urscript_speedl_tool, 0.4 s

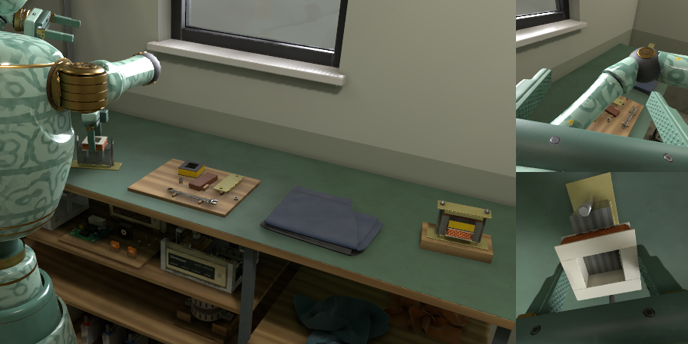R -494 729 1746, 1 100 0, -1 0 100, 72. L -515 344 1649, 97 18 13, 11 15 -98, 110. Base. Camera 815, 3 42 91, 100 -7 0

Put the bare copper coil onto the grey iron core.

speedl(in_tool([0.001, 0.001, 0.011, 0.00, 0.00, 0.00]), a=5) # right
rq_move(112) # right
speedl(in_tool([0.000, 0.000, 0.000, 0.00, 0.00, 0.00]), a=5) # left
rq_move(0) # left
set_base([0.000, 0.000, 0.000])
